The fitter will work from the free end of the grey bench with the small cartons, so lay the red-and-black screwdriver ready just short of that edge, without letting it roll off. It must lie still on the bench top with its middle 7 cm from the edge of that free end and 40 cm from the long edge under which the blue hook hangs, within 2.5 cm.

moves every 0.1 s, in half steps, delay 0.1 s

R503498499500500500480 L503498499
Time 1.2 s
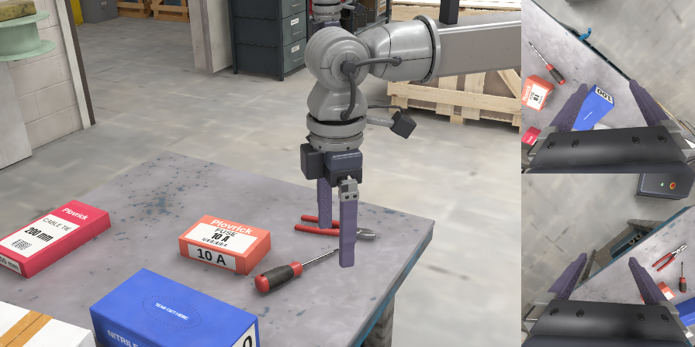C527 R530606575500600500520500402080e554543566 L515606398500600500520500402080e539543403

R497498484500498500500
R491498459500496500500
R481498430500492500500
R476498408500490500500
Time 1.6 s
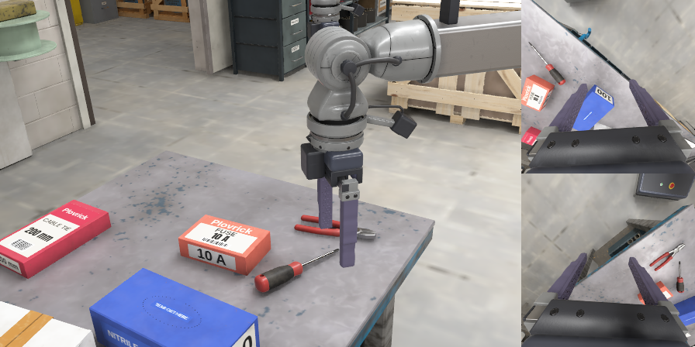C527 R528606568500600500522500403073e552543560 L515606398500600500520500402080e539543403

R472498396500490500500
R469498391500490500500
R469498392499488502500
R471498391499488502500
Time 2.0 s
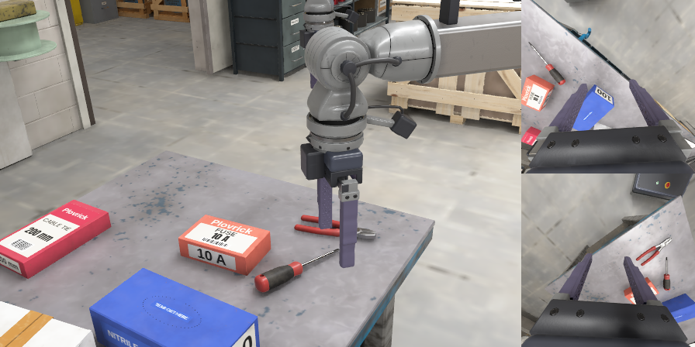C527 R522606547500600500530500405060e547543542 L515606398500600500520500402080e539543403

R471498391500488500500
R470498393498488499500
R470498393498488499500
R470498393497490501500
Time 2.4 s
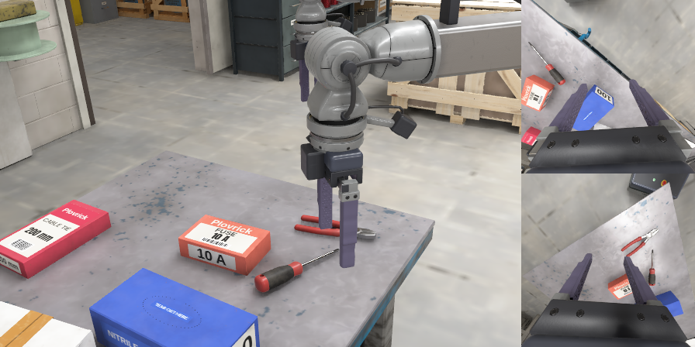C527 R516606525500600500538500407060e541543524 L515606398500600500520500402080e539543403

R470498393499490502500
R472498394500488500500
R471498391500488500500
R470498393498488499500
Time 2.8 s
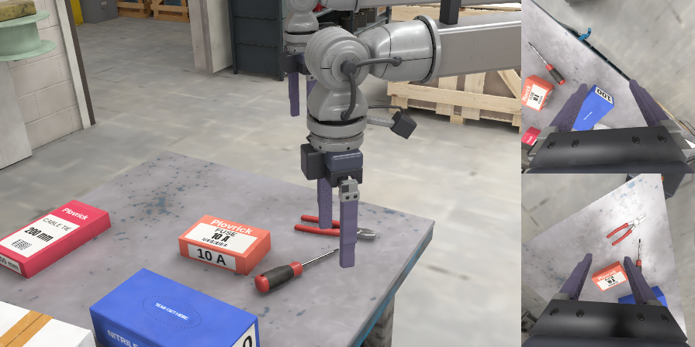C527 R510606504500600501545500411060e535543505 L515606398500600500520500402080e539543403

R470498393498490499500
R470498393500488500500
R472498394499488502500
R472498394499488502500
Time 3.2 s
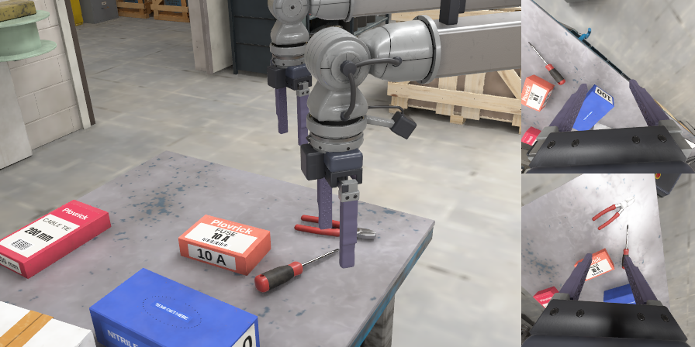C527 R503606482500600501552500414060e528543487 L515606398500600500520500402080e539543403

R470498393498490499500
R470498393500490500500
R474498407500490500500
R481498426499492502500
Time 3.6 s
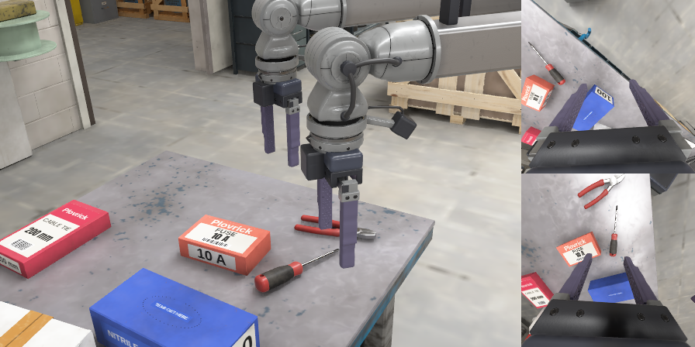C527 R498606461500600501558500418060e522543468 L515606398500600500520500402080e539543403

R488496454497494501500
hold
hold
hold
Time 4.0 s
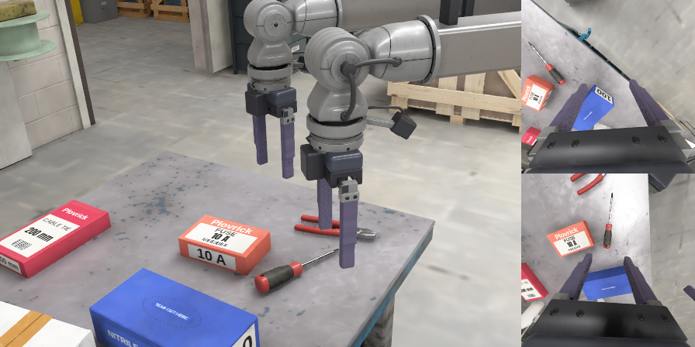C527 R496606455500600500560500420060e520543464 L515606398500600500520500402080e539543403

R502498501 L502498501
R502504501e498506499 L502504501e500506500
R502514501e498518499 L502514501e500518500
R502528501e500532500 L501528503e500532500
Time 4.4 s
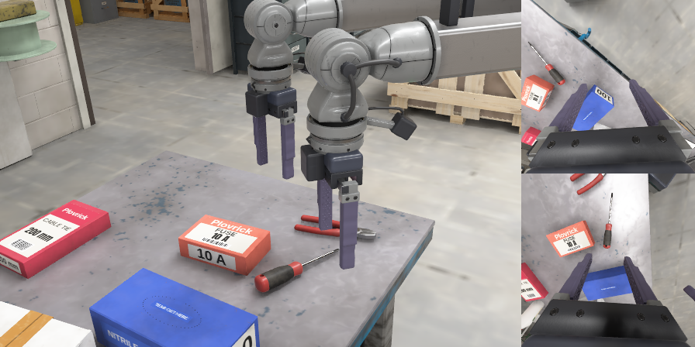C527 R496607455500600500560500420060e520545464 L515607398500600500520500402080e539545403

R502540501e498540499 L501540503e500540500
R502550501e498546499 L502550501e500546500
R502560501e500548500 L502560501e500548500
R502558501e498548499 L502558501e500548500
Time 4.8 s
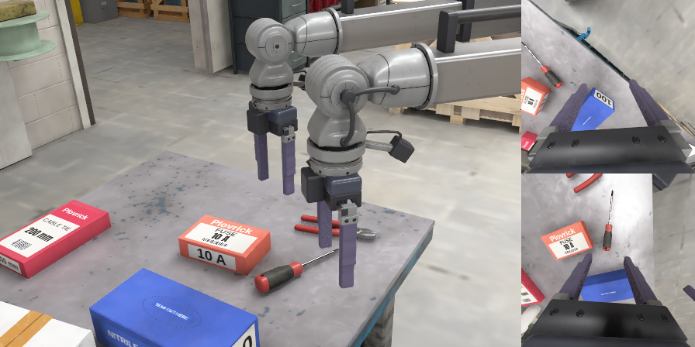C527 R496617455500600500560500420060e520554464 L515617398500600500520500402080e539554403

R502558501e498548499 L502558501e500548500
R502558501e500548500 L502558501e500548500
R502556501e500548500 L502556501e500548500
R502560501e500548500 L502560501e500548500
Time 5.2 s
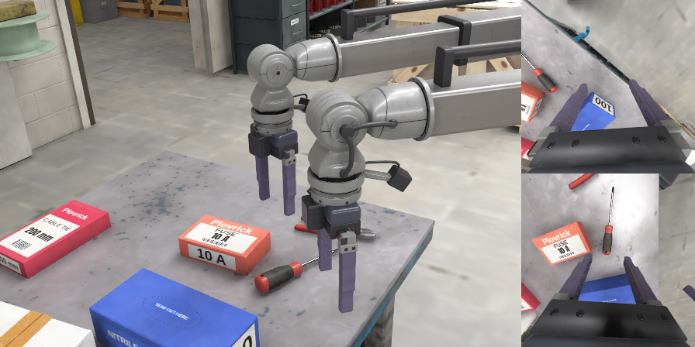C527 R496626455500600500560500420060e520564464 L515626398500600500520500402080e539564403

R502558501e500548500 L502558501e500548500
R502560501e500548500 L502560501e500548500
R502558501e500548500 L502558501e500548500
R502558501e500548500 L502558501e500548500
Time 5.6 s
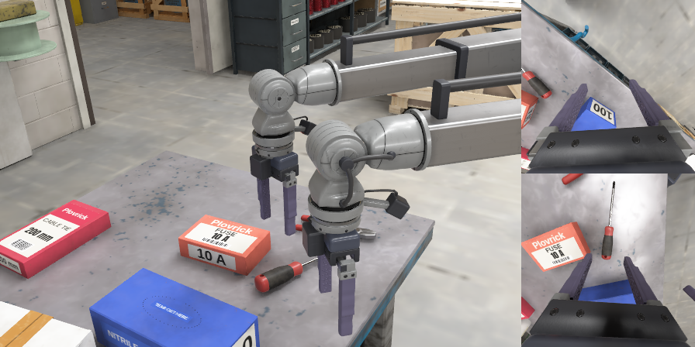C527 R496636455500600500560500420060e520574464 L515636398500600500520500402080e539574403

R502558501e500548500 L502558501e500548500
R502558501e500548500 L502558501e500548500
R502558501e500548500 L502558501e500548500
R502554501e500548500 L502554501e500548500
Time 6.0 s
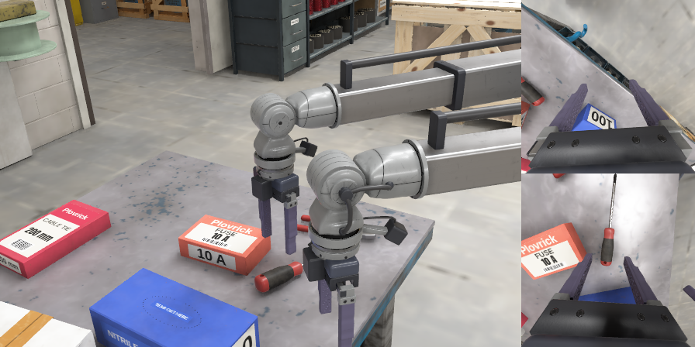C527 R496646455500600500560500420060e520584464 L515646398500600500520500402080e539584403

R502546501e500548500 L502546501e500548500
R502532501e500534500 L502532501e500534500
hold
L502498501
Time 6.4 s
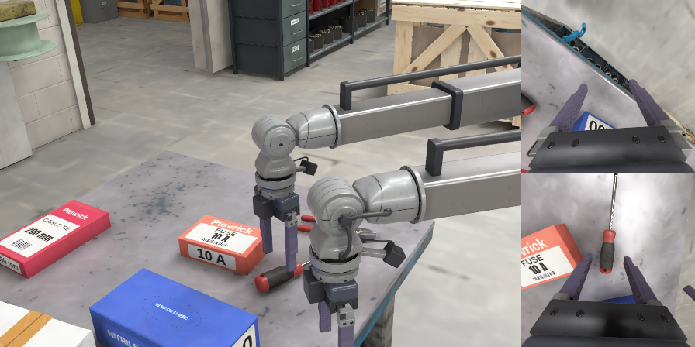C527 R496654455500600500560500420060e520591464 L515654398500600500520500402080e539591403

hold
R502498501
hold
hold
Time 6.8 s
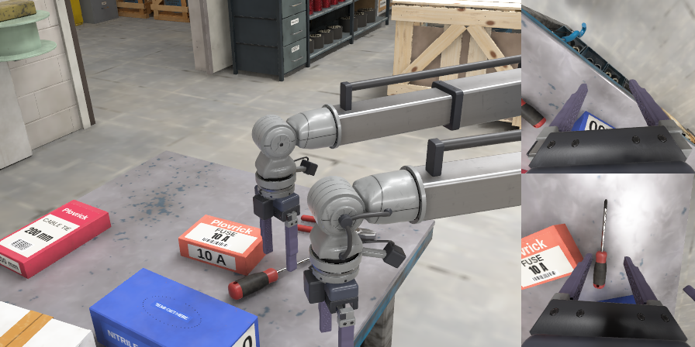C527 R496653455500600500560500420060e520591464 L515653398500600500520500402080e539591403

R502494501 L502494501
R502484501e498488499 L502484501e500488500
R502472501e498476499 L502472501e500476500
R502468501e498472499 L502468501e500472500
R502478501 L502478501
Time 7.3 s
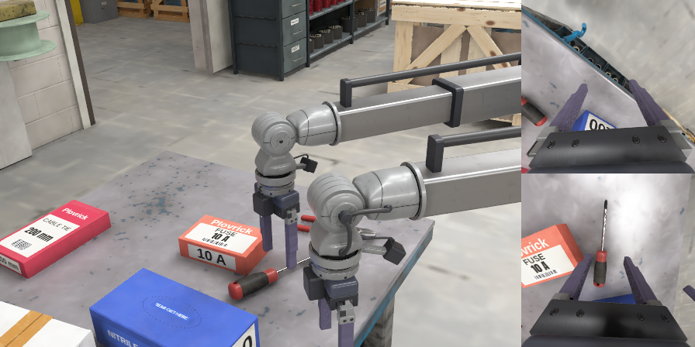C527 R496650455500600500560500420060e520587464 L515650398500600500520500402080e539587403

hold
hold
R472498489500502500490
R445498475
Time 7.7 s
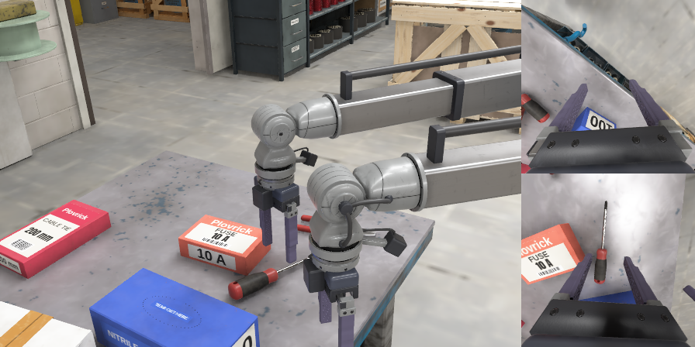C527 R496649455500600500560500420060e518586463 L515649398500600500520500402080e539586403

R432498471
R441498474 L500498500
R465498484500502500500
R487496494
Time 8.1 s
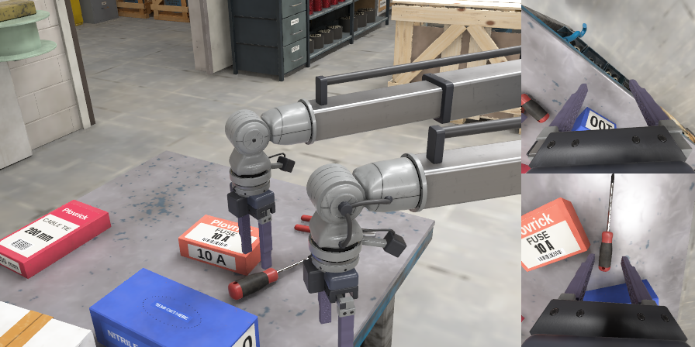C527 R483649450500600500559500419050e506586458 L514649398500600500520500402080e539586403

hold
hold
hold
hold
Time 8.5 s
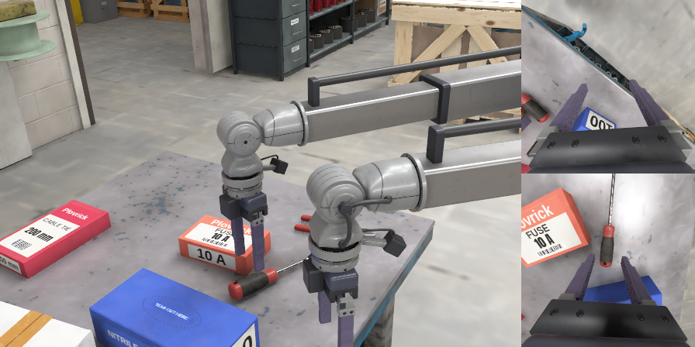C527 R482649449500600500558500419050e506586458 L515649398500600500520500402080e539586403

hold
R502498501 L502498501
R502508501e500510500 L502508501e500510500
R502524501e500526500 L502524501e500526500
R502540501e500540500 L502540501e500540500
R500552500e500548500 L502552501e500548500
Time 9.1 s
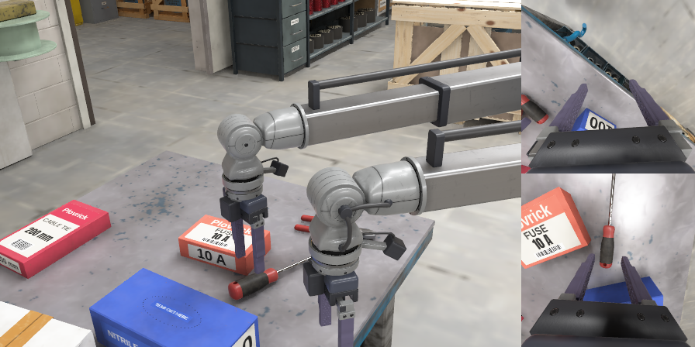C527 R482652449500600500558500419050e506591458 L515652398500600500520500402080e539591403

R500554500e500548500 L502554501e500548500
R502550501e500548500 L502550501e500548500
R502540501e502542501 L502540501e500542500
R502520501
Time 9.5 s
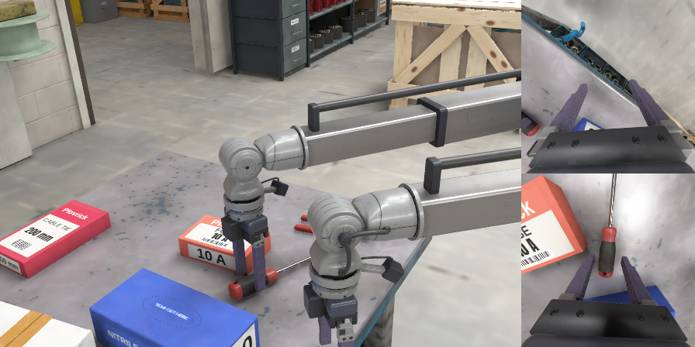C527 R482662449500600500558500419050e506600458 L515662398500600500520500402080e539600403

hold
hold
hold
L502498501
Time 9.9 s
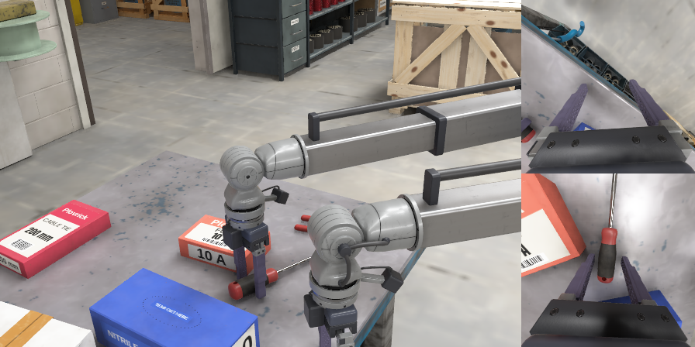C527 R482664449500600500558500419050e506601458 L515664398500600500520500402080e539601403

hold
R502498501500500500460
R502498501500500500460
R502498501500500500460
R502498501500500500460
R502496501500500500463
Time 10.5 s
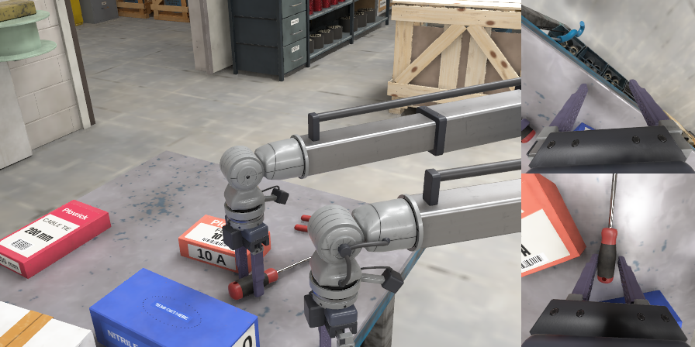C527 R482664449500600500558500419033e506601458 L515664398500600500520500402080e539601403

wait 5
R502494501 L502494501
R502482501e502484501 L502482501e500484500
R502464501e502468501 L502464501e500468500
R502446501e502456501 L502446501e500456500
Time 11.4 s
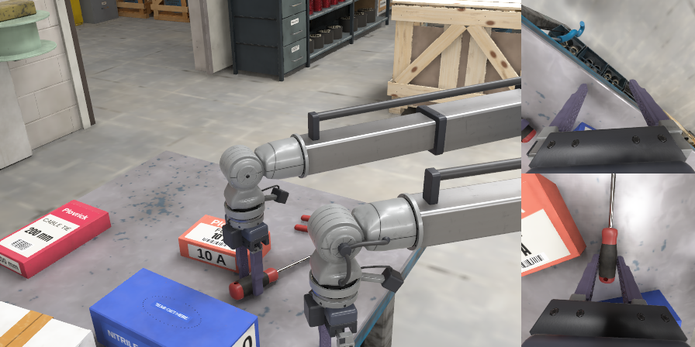C527 R482663449500600500558500419033e506600458 L515663398500600500520500402080e539600403

R502438501e502452501 L502438501e500452500
R502436501e502452501 L502436501e500452500
R502440501e502452501 L502442501e500452500
R502452501e502456501 L502452501e500456500
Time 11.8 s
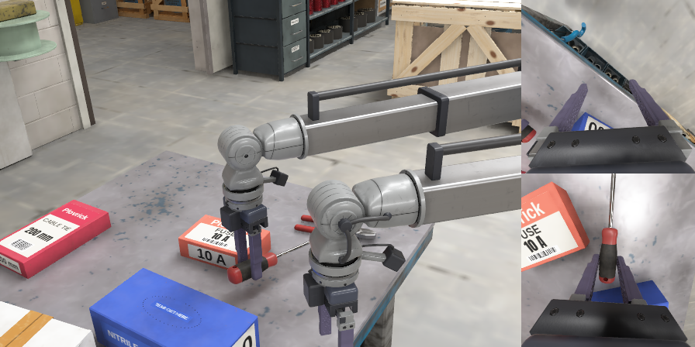C527 R482652449500600500558500419033e506588458 L515652398500600500520500402080e539588403

R502470501
hold
hold
hold
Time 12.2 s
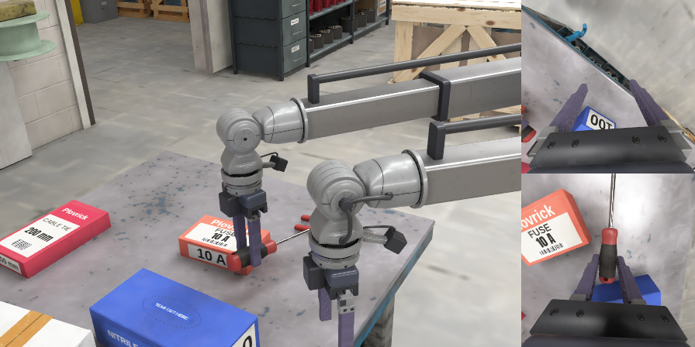C527 R482648449500600500558500419033e506585458 L515648398500600500520500402080e539585403

hold
R501496528500508500500
R500496557500518500500
R498496588500530500500
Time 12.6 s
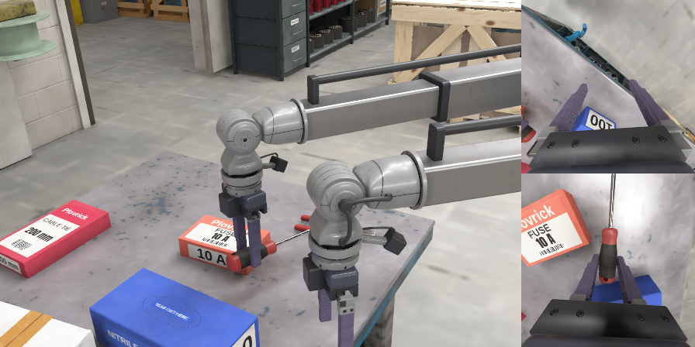C527 R482648453500600500556500417033e506585462 L515648398500600500520500402080e539585403

R497496602500536500500
R497496615500540500500 L502496501
R497496615502540501500
R497496615502540501500
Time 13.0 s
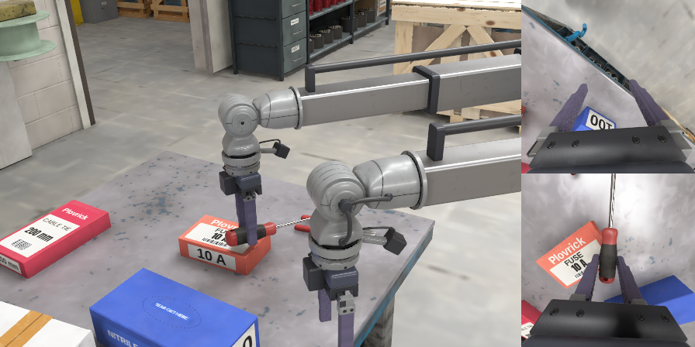C527 R481648473500600499533499406033e506585481 L515648398500600500520500402080e539585403

R496496613502538501500
R496496613500538500500
R498496613500538500500
R498496613500540500500
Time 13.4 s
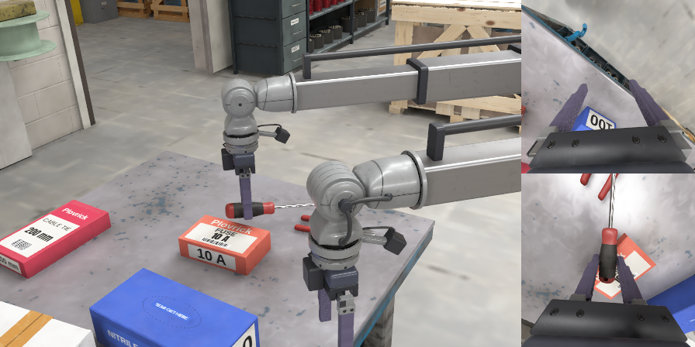C527 R480648496500600500507500400033e505585501 L515648398500600500520500402080e539585403

R499496611500540500500
R497496611502538501500
R496496613502538501500
R496496613500538500500
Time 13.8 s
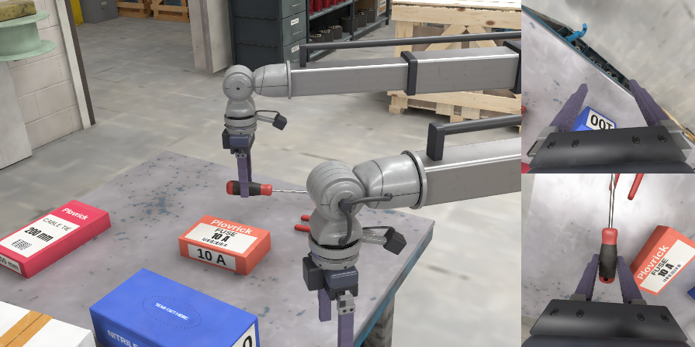C527 R479648518500600500479500402033e504585521 L515648398500600500520500402080e539585403

R497496615500540500500
R498496613500540500500
R497496609500538500500
R497496590500532500500
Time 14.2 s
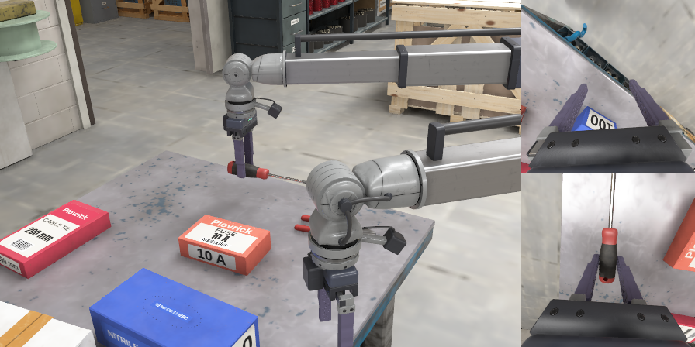C527 R478648541500600500453500412033e503585541 L515648398500600500520500402080e539585403

R499496565502522501500
R501496534503512499500
R502496513
hold
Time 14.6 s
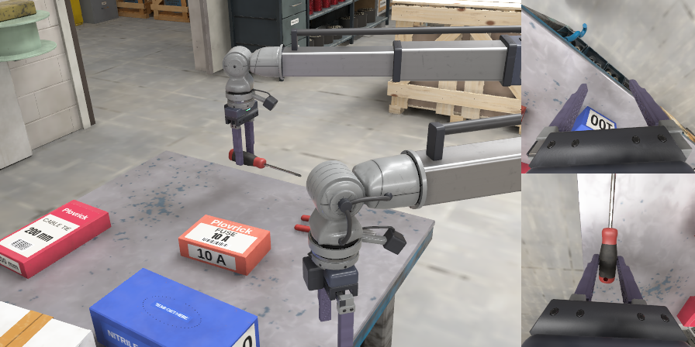C527 R477648553500600500442501419033e502585548 L515648398500600500520500402080e539585403

hold
hold
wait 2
R503506499497500501500e501510503 L503506499e500510500
R503522499e501526503 L503522499e500526500
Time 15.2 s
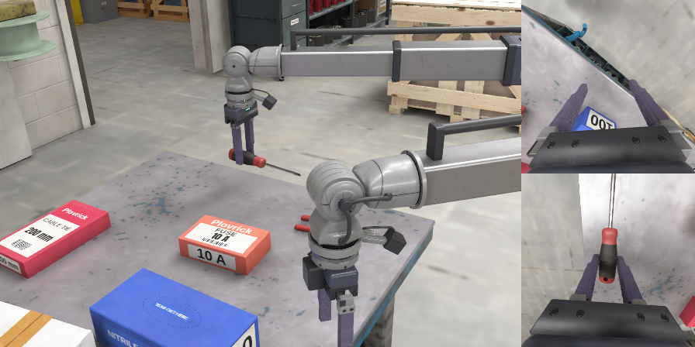C527 R477648553500600500442500419033e502585548 L515648398500600500520500402080e539585403

R502540501e501540503 L502540501e500540500
R500552500e498548499 L502552501e500548500
R502556501e498550499 L502558501e500550500
R503552499e499548497 L503554499e500548500
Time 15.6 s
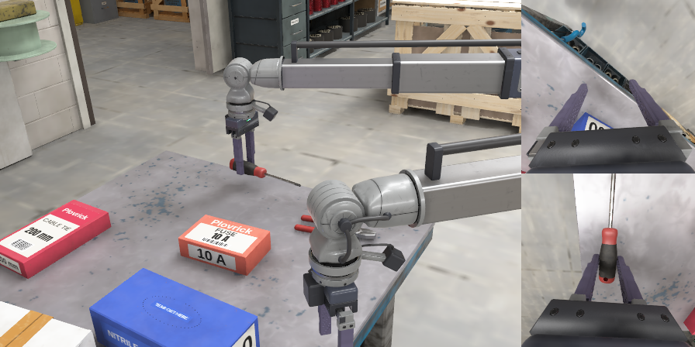C527 R477657553500600500442500419033e502595549 L515657398500600500520500402080e539595403

R503544499e501548498 L503546499e500548500
R503528499e499532497 L503530499e500532500
hold
hold
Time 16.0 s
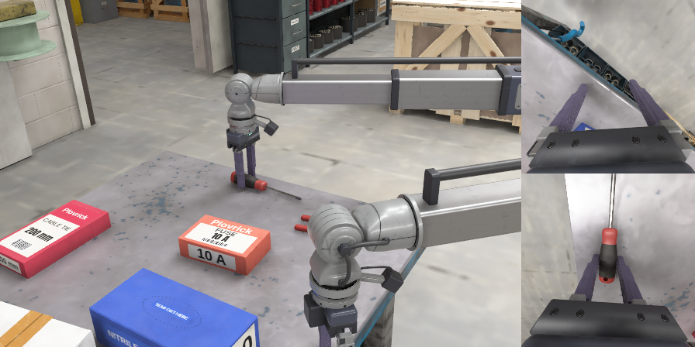C527 R477664553500600500442500419033e502601549 L515664398500600500520500402080e539601403

L500496500
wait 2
R502496501500500500540
R502496501500500500540
R502496501500500500540
R501496498500500500540
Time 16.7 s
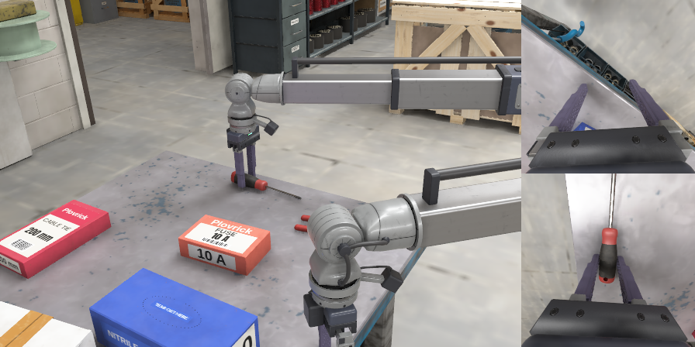C527 R477664553500600500442500419035e502601549 L514664398500600500520500402080e539601403

R501496498500500500540
R503496499500500500536
hold
R502496501
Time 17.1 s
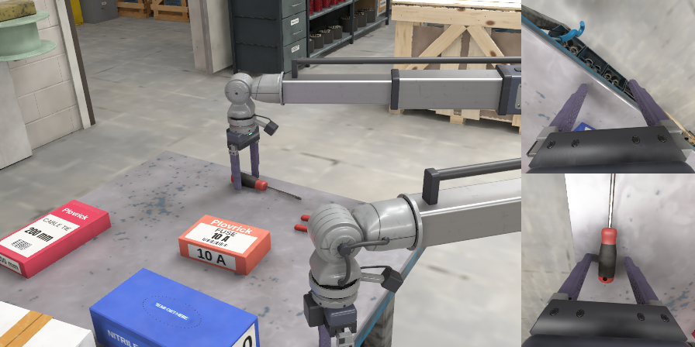C527 R477664553500600500442500419071e502601549 L514664398500600500520500402080e539601403

hold
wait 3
L502496501
R503488499e501490498 L502488501e500490500
R503472499e501476498 L503472499e500476500
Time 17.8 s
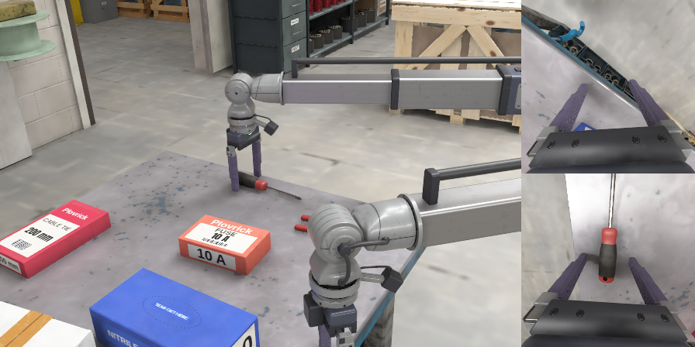C527 R477664553500600500442500419080e502601549 L514664398500600500520500402080e539601403

R503454499e501460498 L503456499e500460500
R502442501e498452499 L503442499e500452500
R502436501e498452499 L502436501e500452500
R502434501e500452500 L502436501e500452500
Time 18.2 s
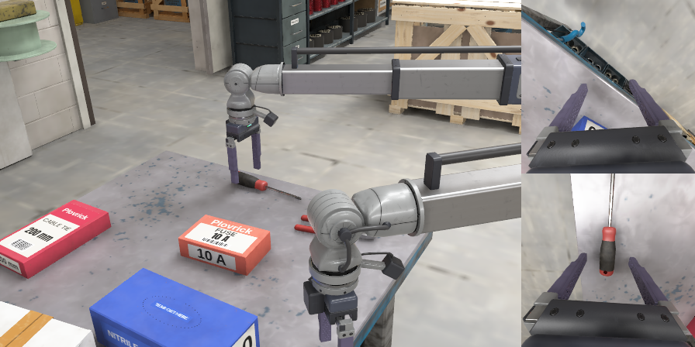C527 R477657553500600500442500419080e502594549 L515657398500600500520500402080e539594403

R503436499e501452498 L502438501e500452500
R503438499e499452497 L503438499e500452500
R501436498e499452497 L503436499e500452500
R500442500e498452499 L503442499e500452500
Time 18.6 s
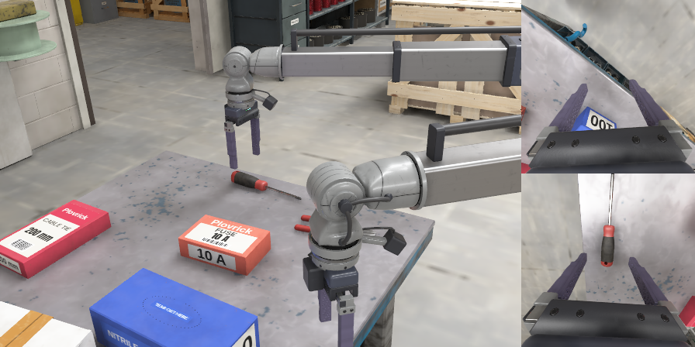C527 R477646553500600500442500419080e502582549 L515646398500600500520500402080e539582403

R502454501e500458500 L502456501e500458500
L502474501
hold
hold
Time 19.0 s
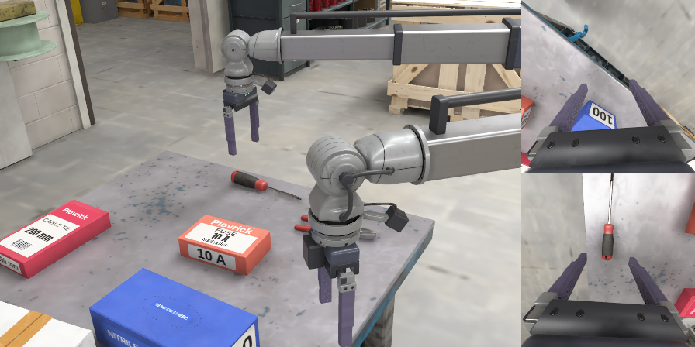C527 R477639553500600500442500419080e502576549 L515639398500600500520500402080e539576403

L501498498
hold
hold
hold
